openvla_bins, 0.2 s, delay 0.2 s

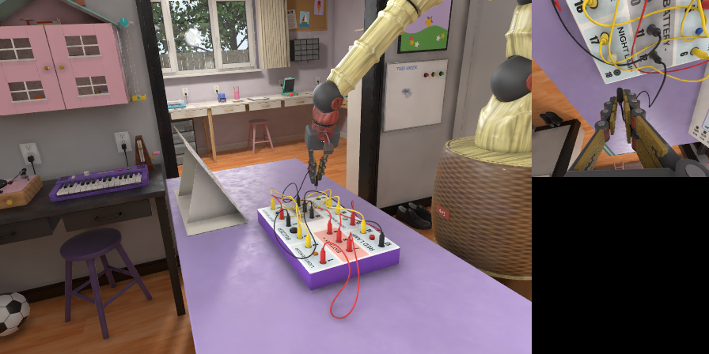R 161 -7 1059, -1 74 67, -99 7 -9, 10. Base. Camera 490, -6 -94 -34

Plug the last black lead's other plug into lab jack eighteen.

130 139 131 129 133 129 3 128 128 128
